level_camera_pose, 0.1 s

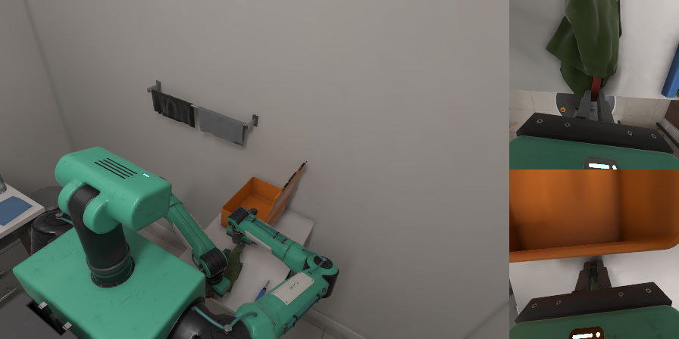R 51 1046 825, 11 97 22, 90 0 -44, 13. L -41 1038 582, 3 100 5, 82 1 -57, 13. Base. Camera 1063, 6 61 79, 99 -10 0
R513762456511597522590500456013 L490759396503600505582501443013 B500500500

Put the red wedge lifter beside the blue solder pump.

R513761456511597522590500456009 L489759394503600505582501443008
